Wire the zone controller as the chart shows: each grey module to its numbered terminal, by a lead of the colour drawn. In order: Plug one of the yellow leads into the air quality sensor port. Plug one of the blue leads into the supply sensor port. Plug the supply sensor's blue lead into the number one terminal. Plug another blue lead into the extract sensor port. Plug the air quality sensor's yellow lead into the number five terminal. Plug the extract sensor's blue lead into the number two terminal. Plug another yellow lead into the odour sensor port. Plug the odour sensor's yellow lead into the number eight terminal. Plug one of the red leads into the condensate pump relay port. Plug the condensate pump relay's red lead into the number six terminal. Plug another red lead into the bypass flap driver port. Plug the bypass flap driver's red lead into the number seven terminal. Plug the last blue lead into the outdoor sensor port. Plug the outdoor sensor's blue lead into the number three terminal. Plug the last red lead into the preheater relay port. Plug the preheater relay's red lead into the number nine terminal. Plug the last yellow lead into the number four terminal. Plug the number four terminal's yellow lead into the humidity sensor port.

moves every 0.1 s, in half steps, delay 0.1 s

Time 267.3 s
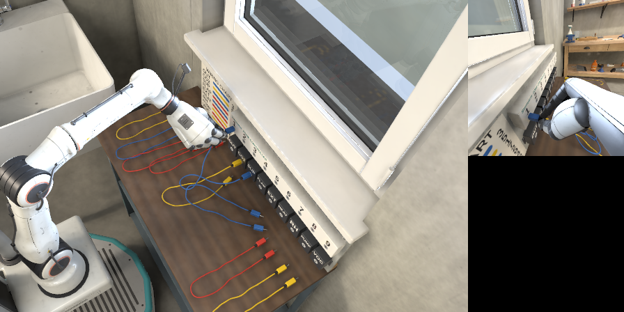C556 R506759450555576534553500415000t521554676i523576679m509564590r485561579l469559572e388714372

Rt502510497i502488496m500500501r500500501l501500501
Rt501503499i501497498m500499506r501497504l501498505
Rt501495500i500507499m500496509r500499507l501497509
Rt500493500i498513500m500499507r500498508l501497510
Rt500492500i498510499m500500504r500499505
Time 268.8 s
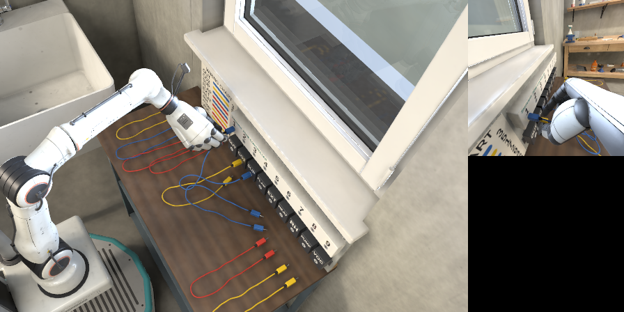C556 R504757449555576535553500415009t521544676i522588678m509562605r486557594l470556585e386714369

R496472450499506498500t500498500i500503500
R513484433502512499500t500496500i500504500
R525492420502516499500t500498500
R532494413501516497500t500496500i499504500
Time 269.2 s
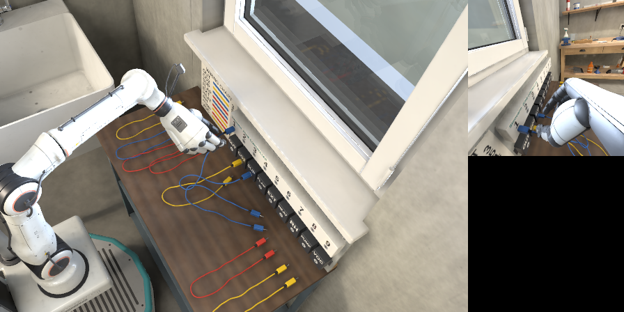C556 R504752436557576532548500412016t521540676i522592678m509562605r486557593l470556585e382713364

R533494413499516498500
R535496410499518498500t501497500i500503500
R533498413499518498500i500503500
R532506420499518498500t500497500i500503500
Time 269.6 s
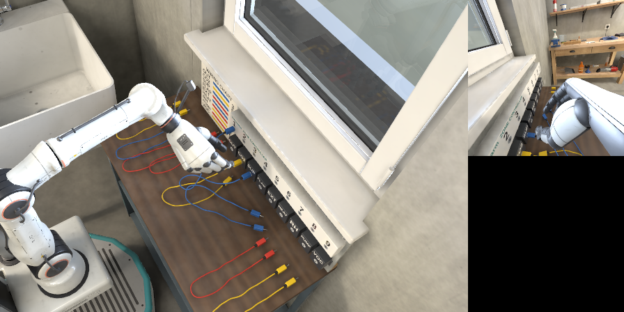C556 R513751415562575524536500407021t522536676i522596678m509562605r486557593l470556585e380713360

R530514431499518496500
R526536450499518496500
R522558468499518498500
R518578487501518497500
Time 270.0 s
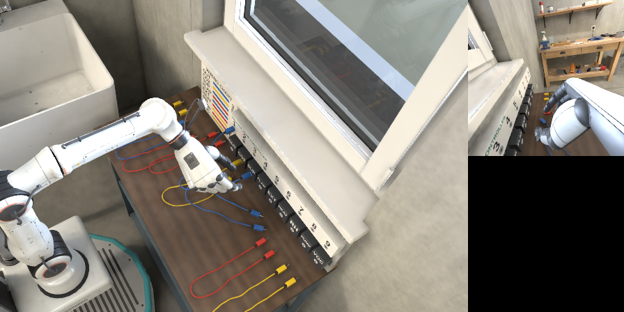C556 R518758403566574517524500403024t521534676i522598678m509562605r486557593l470556585e382713361

R516588498501518497500
R516594503499516498500
R516594503499516498500
R516592503501516497500
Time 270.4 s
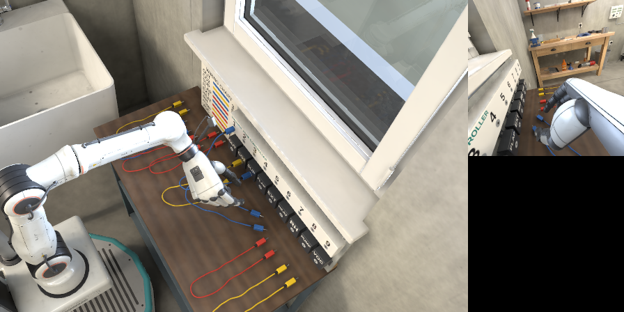C556 R522776402568572510514500401025t521534676i522598678m509562605r486557593l470556585e391714368

R514586503499514498500
R507554502499508498500
hold
hold
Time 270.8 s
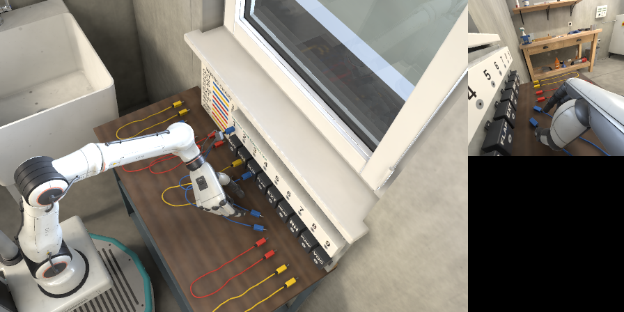C556 R525791403570571504505500400025t521534676i522598678m509562605r486557593l470556585e397716373

R499498498501500502500
hold
hold
hold
